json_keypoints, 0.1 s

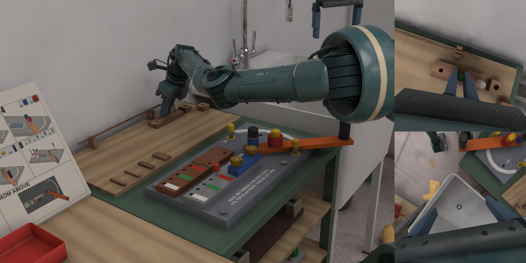R 481 1 264, 0 0 -100, 0 100 0, 110. L 668 471 21, 31 27 -91, 68 -74 1, 12. Base. Camera -681 700 581, 88 -21 -42, -26 -97 -5
{"right": {"points": [480.5, 1.4, 384.5, 480.5, -63.6, 264.4, 480.6, 66.4, 264.5]}, "left": {"points": [630.8, 438.9, 130.5, 679.0, 459.2, 21.3, 657.2, 483.0, 20.9]}, "base": [0.0, 0.0, 0.000]}

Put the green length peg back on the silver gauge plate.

{"left": {"points": [630.8, 438.9, 136.5, 675.0, 463.6, 27.3, 661.2, 478.6, 27.0]}, "base": [0.1, 0.0, 0.000]}
